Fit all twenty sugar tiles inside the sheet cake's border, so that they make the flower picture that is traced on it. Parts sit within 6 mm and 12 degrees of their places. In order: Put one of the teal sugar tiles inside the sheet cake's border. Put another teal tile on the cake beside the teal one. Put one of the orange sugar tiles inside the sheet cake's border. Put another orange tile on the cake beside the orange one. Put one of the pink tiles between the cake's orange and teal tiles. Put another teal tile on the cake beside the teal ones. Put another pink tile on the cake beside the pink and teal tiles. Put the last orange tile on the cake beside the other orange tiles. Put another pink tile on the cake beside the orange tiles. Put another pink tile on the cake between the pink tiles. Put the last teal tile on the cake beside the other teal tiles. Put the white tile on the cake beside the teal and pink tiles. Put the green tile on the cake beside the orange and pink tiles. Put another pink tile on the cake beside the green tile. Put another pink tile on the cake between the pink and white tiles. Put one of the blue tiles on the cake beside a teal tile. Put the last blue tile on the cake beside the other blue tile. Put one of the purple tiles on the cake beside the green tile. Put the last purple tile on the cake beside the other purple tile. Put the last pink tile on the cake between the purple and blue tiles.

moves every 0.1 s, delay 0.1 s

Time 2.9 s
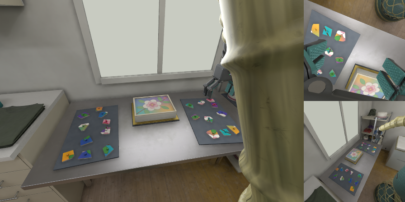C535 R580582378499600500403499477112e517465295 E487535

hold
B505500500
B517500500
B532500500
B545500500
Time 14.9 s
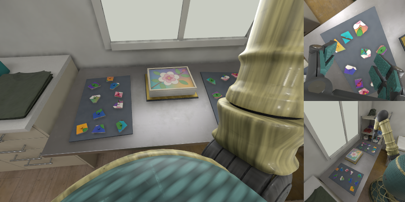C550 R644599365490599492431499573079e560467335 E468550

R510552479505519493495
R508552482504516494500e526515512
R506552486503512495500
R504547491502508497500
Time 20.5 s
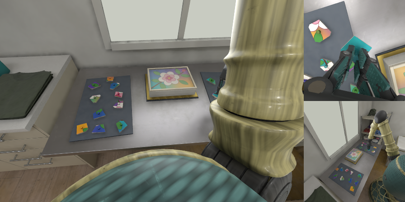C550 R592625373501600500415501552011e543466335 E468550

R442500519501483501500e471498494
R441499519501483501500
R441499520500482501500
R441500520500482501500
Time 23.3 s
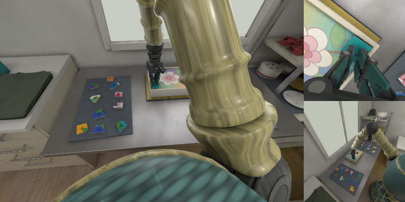C550 R505635402500600501408500462011e497477336 E468550

R499503498
R499503499
R500503500
hold
hold
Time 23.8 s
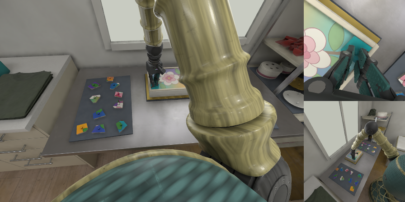C550 R504636402500600501408500462011e497478336 E468550

R500503500500500500510
hold
hold
hold
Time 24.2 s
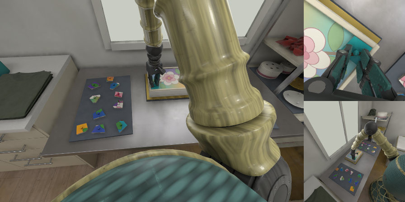C550 R505637402500600500408500462021e497478336 E468550

R500492499
R500481500
R508474502500502500500
R522473506500506500500e507489489
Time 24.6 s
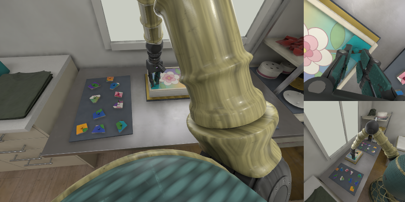C550 R505632402500600501407500462021e497476334 E468550

R538481511499510500513e513494499
R551491516499513500500e520500512
R559499518499515500524e524504520
R560500519500516500500
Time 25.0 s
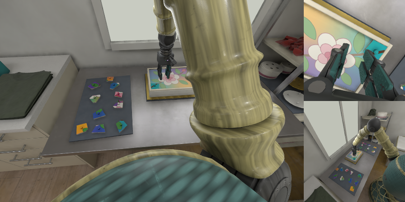C550 R519625406500600500403500475035e503473334 E468550

R559500519500517499515
R561499518500517499500
R562500518501516499507e524510521
R561500518501516499500
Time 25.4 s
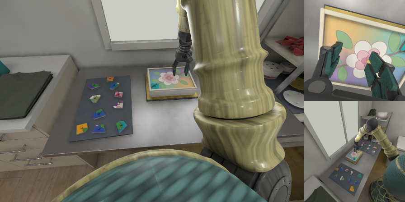C550 R549625415499600499400499502064e515476343 E468550

R560500519500517499500
R560499519500517499500
R561500518500516499500e525515521
R560500518501516500500e526517521
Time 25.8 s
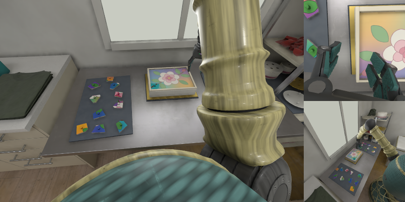C550 R575625423499600499404500527067e526481352 E468550

R559500518501516499500
R558499517500516499500
R551501515500514499500
R542506512501511499500
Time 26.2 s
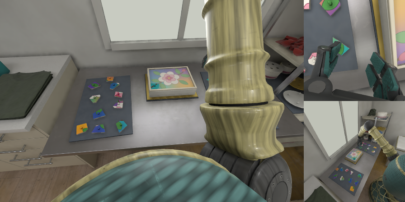C550 R600625430499600499413500548067e538489361 E468550

R531512509501508499500
R520517506501506500500
R512519504501504500500e509516512
R507520502
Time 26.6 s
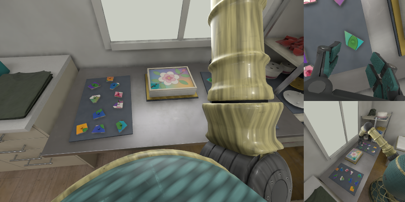C550 R612630434499600499418500558067e547497367 E468550

R502518501500501499500
R500514499
R500508499
R500503499
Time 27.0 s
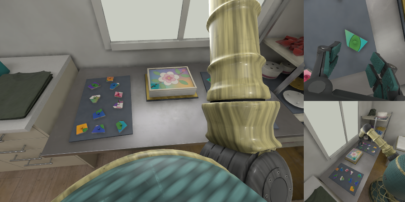C550 R614639435500600499420500559067e549502371 E468550

hold
hold
R498499500
hold
R500501498500500500463
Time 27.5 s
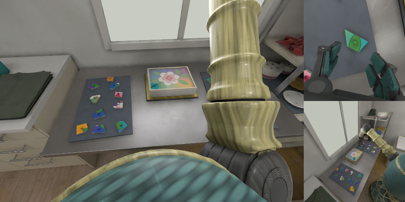C550 R613639435500600500420500559067e549503371 E468550

R500508496
R500517494
R499524495
R499525496
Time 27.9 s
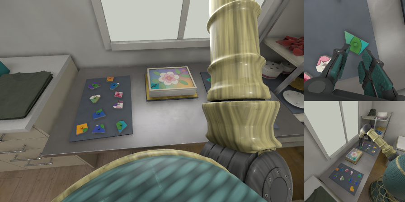C550 R614643434500600500420500559030e551504372 E468550

R500520498
R499513499
R499505500
hold
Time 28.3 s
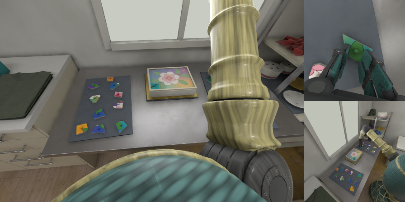C550 R613652433500600499420500559030e553508374 E468550

R500499499
R500499499500500500479
hold
R499499500
